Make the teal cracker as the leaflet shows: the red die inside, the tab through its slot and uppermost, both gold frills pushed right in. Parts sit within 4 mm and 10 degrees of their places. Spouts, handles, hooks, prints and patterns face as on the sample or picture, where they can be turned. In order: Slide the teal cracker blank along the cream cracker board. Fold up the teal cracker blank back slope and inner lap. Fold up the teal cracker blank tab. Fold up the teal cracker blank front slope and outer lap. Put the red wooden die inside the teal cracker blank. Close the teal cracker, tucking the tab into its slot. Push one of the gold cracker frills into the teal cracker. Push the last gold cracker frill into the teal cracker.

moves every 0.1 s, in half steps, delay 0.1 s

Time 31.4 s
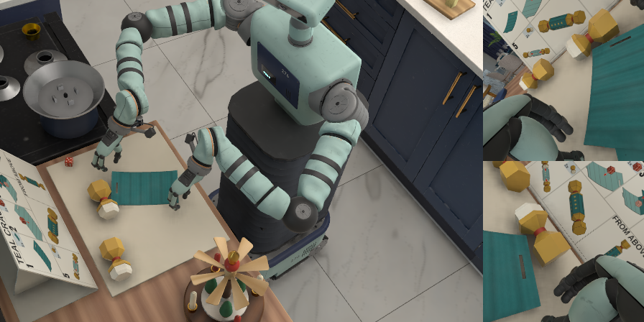C553 R446854499500600500428500431025t513519604i518556605m504557605e459809591 L496854474500600500564500577022t513478604i518443605m504443605e572826451

Rt500502500i500501500m499500500
Rt500500501i500500501m500500501
Rt499496502i500504502m500502501
Rt500498501i500502500 L503498501
hold
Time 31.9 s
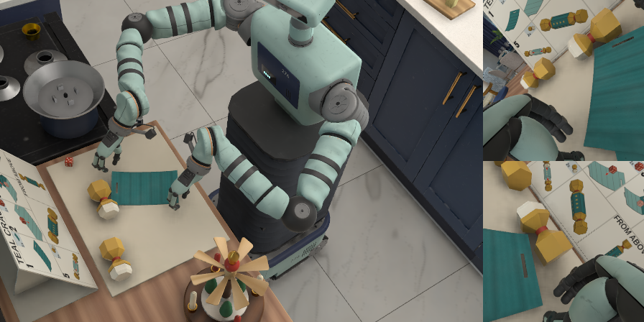C553 R446854499500600500428500431022t513522605i518556605m503557605e459809591 L496854474500600500564500577022t513478604i518443605m504443605e572825451

hold
R503496501
hold
R503498501
hold
R503504501 L503502501
R503512501 L503512501e502520505
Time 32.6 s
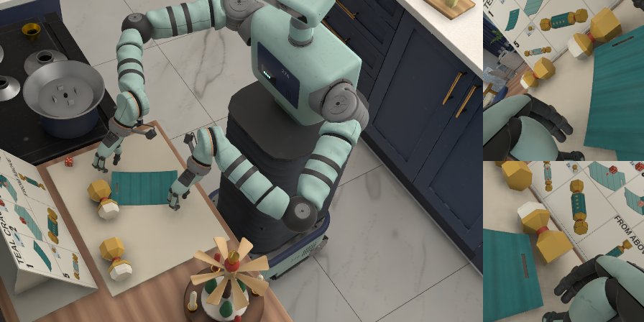C553 R447855499500600500428500431022t513522605i518557605m503557606e459809590 L496855474500600500564500577022t513478604i518443605m504443605e572826451

R504516500 L502516504
R505516498 L500516504
R507508497 L496510506
R509502496 L495502509
